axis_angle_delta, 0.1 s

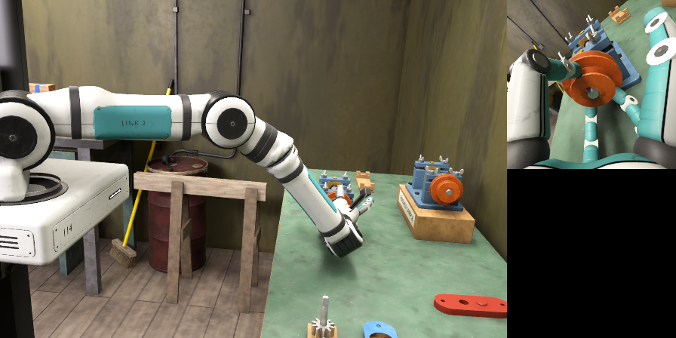R 624 564 68, -2 100 -7, -1 -7 -100, 51, tips 0 -33 142, 90 -29 145, 21 28 146, -20 27 146, -90 -29 144. Base. Camera 542 -702 528, -12 95 -28, 99 13 4

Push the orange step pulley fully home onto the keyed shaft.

position: 0.0 -1.6 0.3; rotation: -0.99 0.05 -0.11 0.1; gripper: 7.4; thumb: 0.0 -1.3 0.4; index: 1.4 -0.4 -0.8; middle: 0.7 0.9 0.1; ring: -0.7 1.0 0.1; little: -1.5 -0.5 -0.9
